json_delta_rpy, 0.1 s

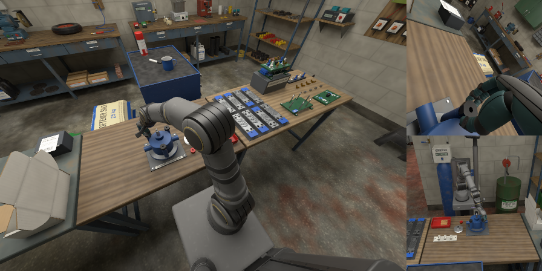R 527 186 130, -1 -1 -100, 90 43 -1, 22, tips 12 20 104, 21 54 106, 5 55 105. Base. Camera 8 126 659, 56 -28 -78, -45 -89 0

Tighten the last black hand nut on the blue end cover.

{"arm": {"rotation": {"roll": 0.4, "pitch": 0.3, "yaw": -9.8}, "grip": 0.09}}
